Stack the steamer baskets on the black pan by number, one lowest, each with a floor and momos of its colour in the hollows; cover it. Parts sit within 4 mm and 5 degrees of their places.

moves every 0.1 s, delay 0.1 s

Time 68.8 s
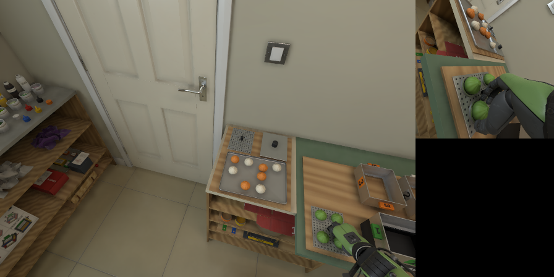C548 R620697303539591509478500598042t515519624i524576625m506576625r490540566e607603221

R500493500501495500500
R500487499501489500500
R501481498501485500500
R501479498500483500500
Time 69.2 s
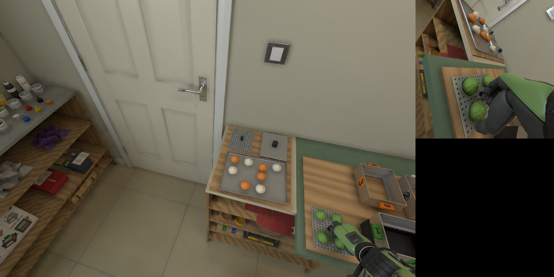C548 R620691303538591515465499594042t515519624i524576625m506576625r490540566e612596222

R500481499499484500500
R499485500499487500500
R499490500499492500500
R500496499499496500500
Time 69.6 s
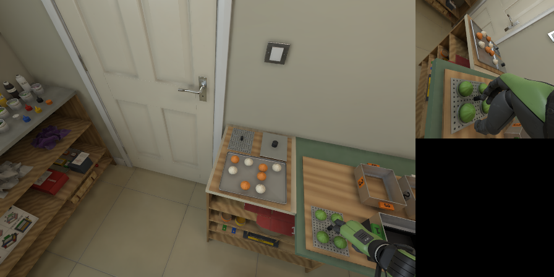C548 R620685303535592521449500586042t515519624i524576625m506576625r490540566e618586226

hold
R500500499
hold
R499500500500501500500t500504500i500496500m500496500
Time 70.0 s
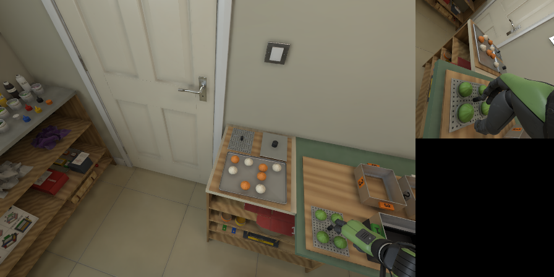C548 R620685303534592521447500585042t515519624i524575625m506576625r490540566e619585226

R499500502500504501500t500512500i500489500m500488500
R499500503500507502500i500489500
R500500503500509502500t500503499i499499500m500498499r500500499
R499500504500511502500t500501500i500498500m500498500r500500501
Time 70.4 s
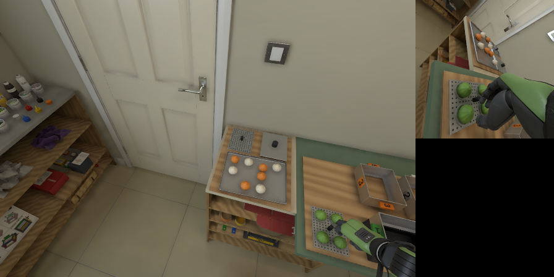C548 R620685304534593517456500590023t515528624i524567625m506566625r490540566e618586226

R499501505500514503500t500501500i500499500m500498500r500501500
R499501505500516504500t500504500i500497500m500496500r500501498
R498501506500518505500t500502500i500498500m500499500r499500500
R498500506501518505500t500502500m500498500r500499500
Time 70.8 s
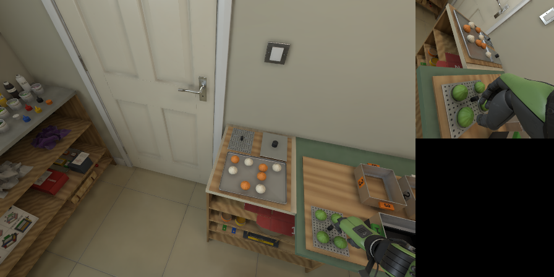C548 R619686306532594510475498597018t515531624i524564625m506563625r490541565e616590225

R499501506501518505500t500499500i499500500m499500500r500499501
R499501506501518504500i500499500m500501500
R499501505501517504500m500501500
R498501505502517504500
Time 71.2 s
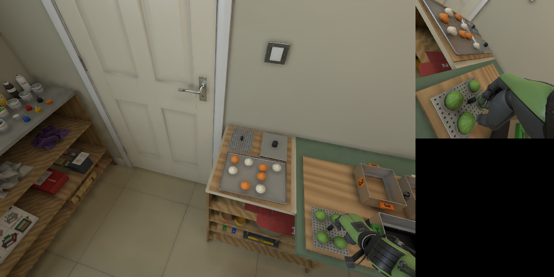C548 R619686308527596504501495600018t515530624i524563625m506563625r490540566e614594225

R499501506502518505500
R499501506502518505500
R499501506502518504500
R498501505502518504500
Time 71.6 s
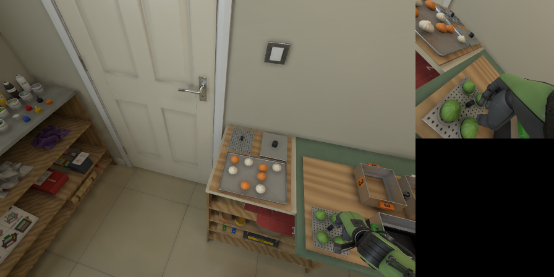C548 R618687310521598501528493596018t515530624i524563625m506563625r490540566e611600225

R499500506502518504500
R499501505503517504500
R499501505503517504500
R499501505503518504500
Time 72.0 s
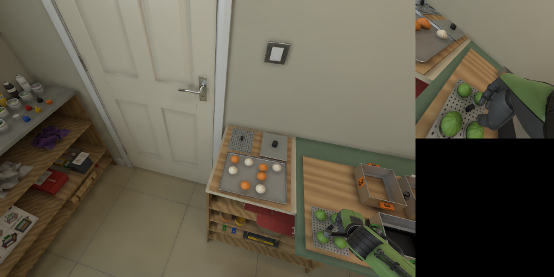C548 R617687312514599499555493584018t515530624i524563625m506563625r490540566e607605226

R500501505502518504500
R499501505502518504500
R499500505503517504500
R499500505502517504500
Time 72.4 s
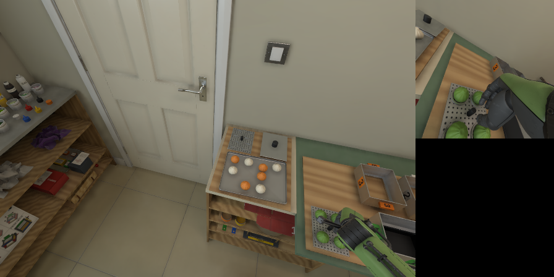C548 R617688314508600500572494569018t515530624i524563625m506563625r490540566e603610229

R500501504502515503500
R499501504501512502500
R500500503501510502500
R499500502501509502500
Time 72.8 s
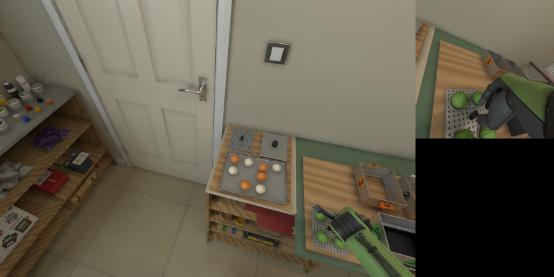C548 R616688315505600501584496554018t515530624i524563625m506563625r490540566e600614232

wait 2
R500500500500500500500
hold
R500500500
R500505500
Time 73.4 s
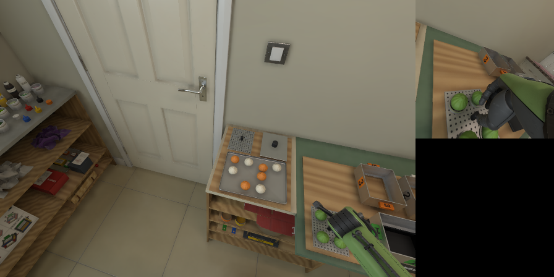C548 R616688316504600502587496550018t515530624i524563625m506563625r490540566e599615233

R500511500499500501500
R500517500499500502500
R500519500500500502500
R501517500500500502500
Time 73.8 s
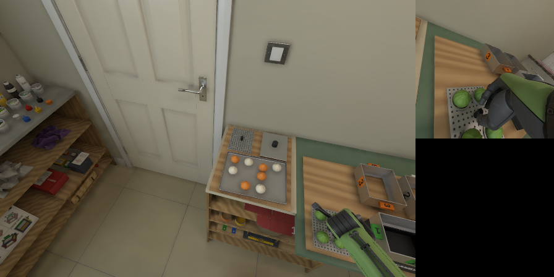C548 R616694316501600500587499550018t515530624i524563625m506563625r490540566e596618234

R500513500
R500507500499500501500
hold
R500500500500500500500
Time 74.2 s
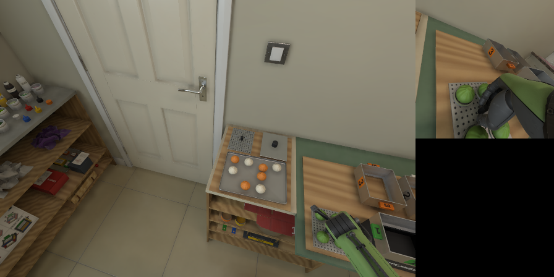C548 R616698316500600500587501550018t515530624i524563625m506563625r490540566e594619235

Rt500503500i500496500m500496500
Rt500504500i500495500m500495500
Ri500495500m500495500
Rt500504500i500495500m500495500
Ri500495500m500495500
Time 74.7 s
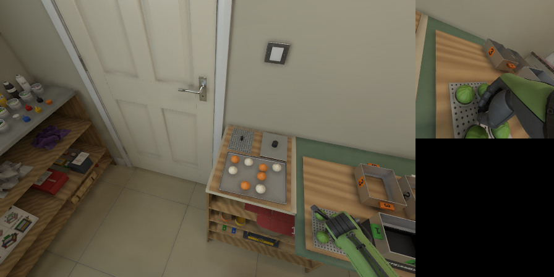C548 R616698316500600500587500550010t515533624i524558626m506558625r490540566e594619235

Rt500499500i500499500m500495500
Rt500503499i499498499m500499499
Rt500505499r500501498
Rt500507499i499497499m500499499r500500497
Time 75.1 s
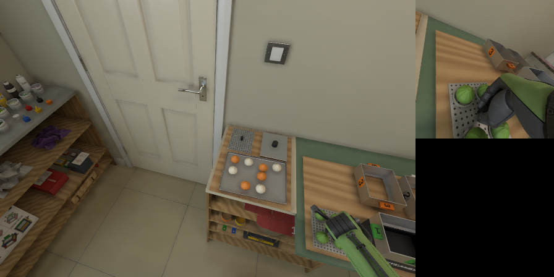C548 R616698316500600500587500550008t515533624i524556626m506556625r490540565e594619235

Rr500500497
Rt500505499r500500497
Rm500497499r500501498
hold
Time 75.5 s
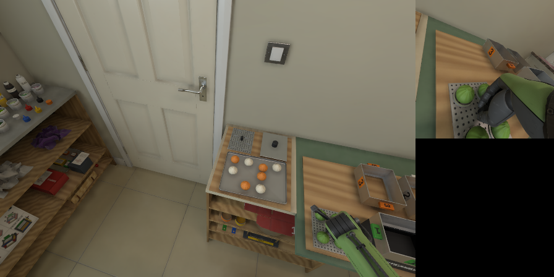C548 R616698316500600500587500550007t515534625i524556626m506556626r490541561e594619235

hold
R500499500t501506498i499496499r500500499
R500498500r500501499
R500495500501499499500r500501498
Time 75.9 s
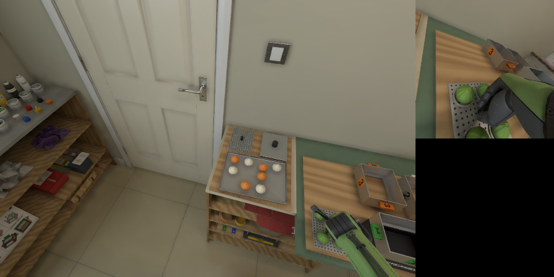C548 R616698316500600500587500550007t515534624i524556626m506556626r490541560e594619235

R500491500502497499500m500496498
R500484499504494499500t501507498
R499477499505492498500r500500499
R496469498506489498500
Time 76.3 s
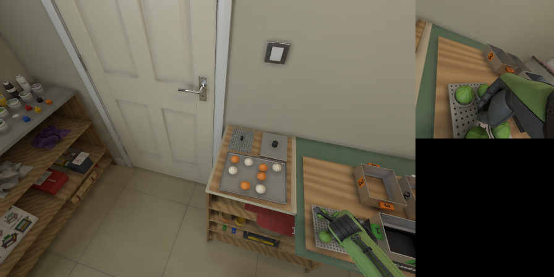C548 R617692315502600505583496556007t515534624i524556626m507556626r490542559e599614231

R492463497507487499500t500508498r500500499
R488460495506484500500
R485459495504482501500m499496498
R484461495501482501500
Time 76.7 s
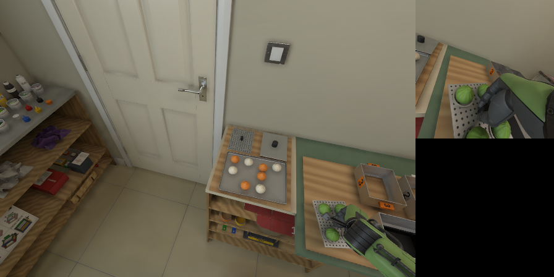C548 R613675315500599513568490572006t515535624i524556626m507556626r490542558e614594228

R484466496497484499500
R486474497495487497500
R490481498495491496500
R494488498496494497500
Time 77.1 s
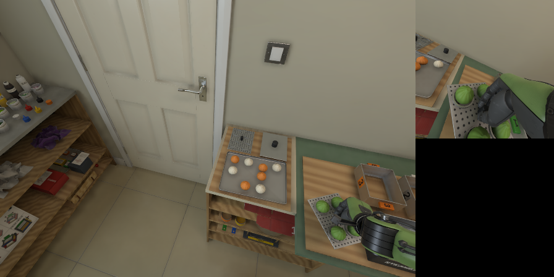C548 R607664313501600508553493584006t515535624i524556626m506556625r490542558e624570241

R497493499497497498500e502482519
R499497499e501491511
Re500497506
hold
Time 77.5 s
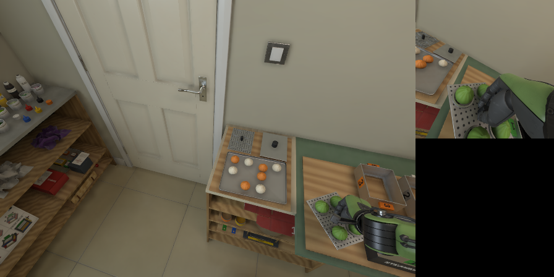C548 R606663313503600506551494586006t515535624i524556626m506556625r490542558e625565246

hold
B500500503
B500500510
B500500522
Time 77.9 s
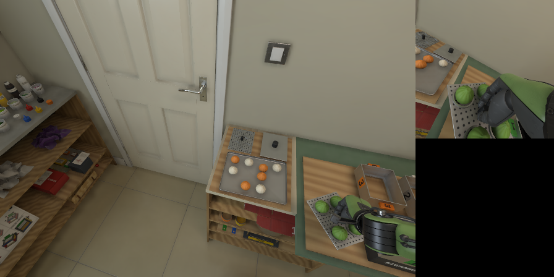C548 R606663313503600506551494586006t515535624i524556626m506556625r490542558e625565245

R499499501500499499500 B499500535
B499500546
B498500556
R498499500 B498500564
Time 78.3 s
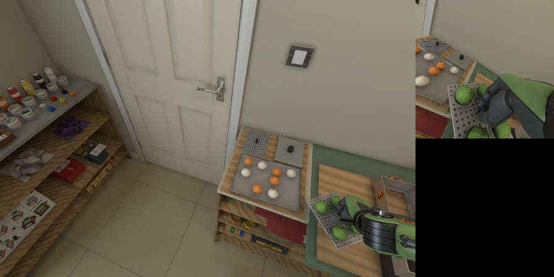C548 R606663313504600506550493586006t515535624i524556626m506556625r490542558e625566245

B498500572
B498500577
R499499501 B497500580
B497500581
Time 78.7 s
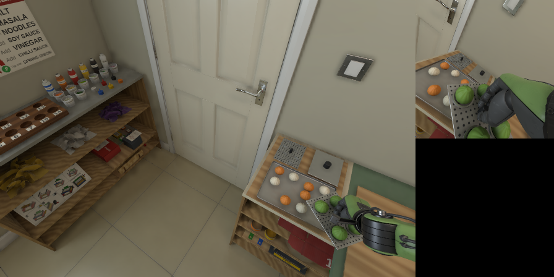C548 R606663313504600506550493586006t515535624i524556626m506556625r490542558e626566241

B497500582
B497500580
B497500575
B498500569
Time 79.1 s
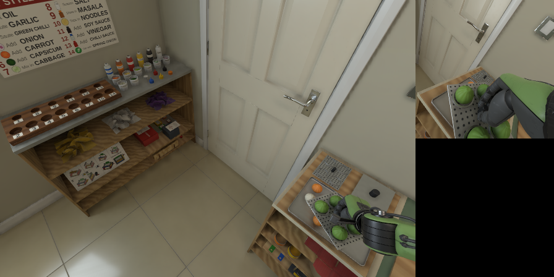C548 R606663313504600506550493586006t515535624i524556626m506556625r490542558e625566245

B498500562
Rt502507498i499495498m500497499 B498500552
B498500542
B498500531
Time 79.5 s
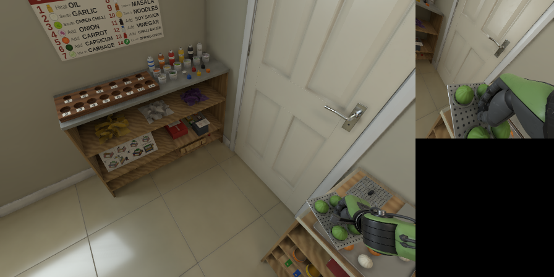C548 R606663313504600506550493586006t516535624i524556626m506555625r490542558e625566244

R500500499 B499500519
B499500509
R501500500 B495500507
B488500514
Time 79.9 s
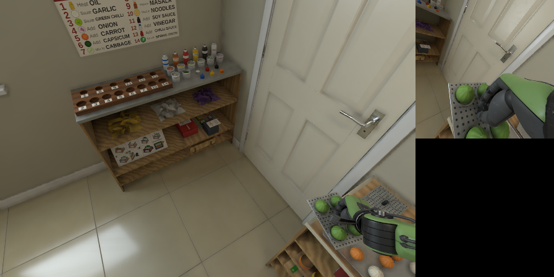C548 R606663313504600506550493586006t516535624i524556626m506555625r490542558e625566244

B481500528
R498498498 B474499542
B467499553
B460498563
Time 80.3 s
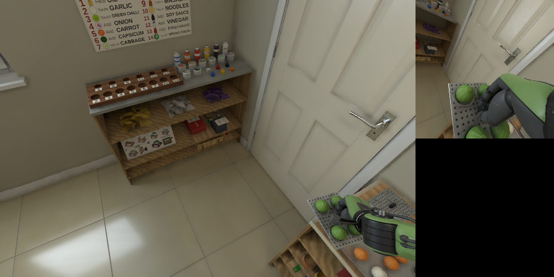C548 R606663313504600506550493586006t516535624i524556626m506555625r490542558e625566244

Rt500508498m500498499 B455497571
B451496578
B447495582
R499499500 B443495585
